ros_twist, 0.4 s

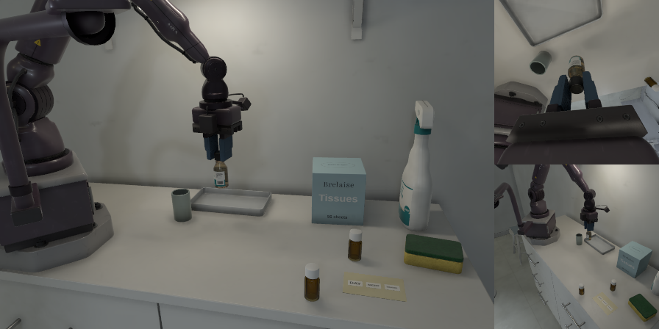R 346 -142 174, 0 0 -100, 56 -83 0, 23. Camera 12 -849 407, 47 82 -32, 86 -51 -4

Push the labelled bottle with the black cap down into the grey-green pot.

twist: {linear: {x: -0.138, y: 0.155, z: -0.012}, angular: {x: 0.00, y: 0.00, z: 0.00}}
gripper: {position: 0.000}
